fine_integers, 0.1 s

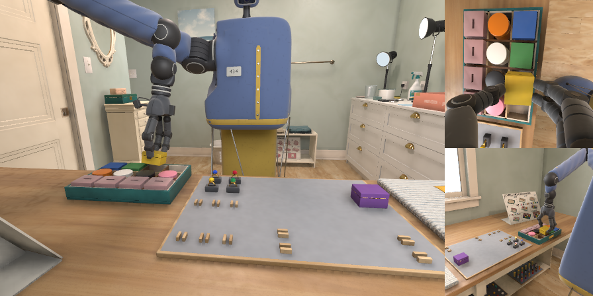R 535 -274 854, 15 -14 -98, -99 -3 -15, 49, tips 0 -36 176, 15 35 178, -15 35 178. Base. Camera 1246 64 1059, -95 -16 -26, -15 99 -2
53532,-27412,85399,-22238,21885,-3252,4906,0,-3619,17608,1517,3539,17759,-1517,3536,17789,0,0,0

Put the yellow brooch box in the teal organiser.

53519,-27514,85070,-22235,21882,-3252,3427,0,-1449,17023,1517,1792,17361,-1517,1785,17389,2,1,3
